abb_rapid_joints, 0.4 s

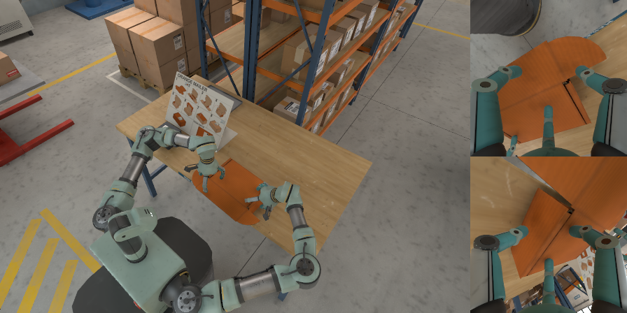R joints 104 42 -98 92 -76 75 114, 536 -108 884, 1 60 -80, 2 80 60, 75, tips 0 -45 146, 39 23 147, -39 24 147. L joints 104 29 -82 103 -120 127 120, 461 110 909, 0 0 -100, 3 100 0, 96, tips 0 56 147, 48 -28 147, -48 -28 147. Torso joints 174. Base. Camera -33 -445 1952, 50 41 -76, 65 -76 1
T_ROB_R: MoveAbsJ [103.7,41.8,-97.6,91.6,-76.1,75.2,114.1], vmax, fine, tool0;
T_ROB_R: g_MoveTo 74.9;
T_ROB_R: Set_thumb [0.0,-45.0,146.3];
T_ROB_R: Set_index [39.1,23.0,146.7];
T_ROB_R: Set_middle [-39.3,23.7,146.7];
T_ROB_L: MoveAbsJ [103.9,28.8,-81.7,102.7,-119.9,127.0,119.6], vmax, fine, tool0;
T_ROB_L: g_MoveTo 95.8;
T_ROB_L: Set_thumb [0.0,56.2,146.9];
T_ROB_L: Set_index [48.1,-27.8,146.8];
T_ROB_L: Set_middle [-48.3,-28.2,146.7];
Set_torso [174.4];
Set_base [0.0,0.0,0.0];

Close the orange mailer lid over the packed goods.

T_ROB_R: MoveAbsJ [103.7,41.6,-97.7,91.2,-76.2,75.5,114.0], vmax, fine, tool0;
T_ROB_R: g_MoveTo 71.0;
T_ROB_R: Set_thumb [0.0,-45.7,146.4];
T_ROB_R: Set_index [38.2,20.9,146.7];
T_ROB_R: Set_middle [-37.4,17.4,145.7];
T_ROB_L: MoveAbsJ [101.9,29.1,-81.7,103.8,-120.8,125.6,120.8], vmax, fine, tool0;
T_ROB_L: g_MoveTo 96.3;
T_ROB_L: Set_thumb [0.0,56.4,146.9];
T_ROB_L: Set_index [48.8,-28.5,146.8];
T_ROB_L: Set_middle [-48.6,-28.4,146.7];
Set_base [0.0,-0.1,0.0];
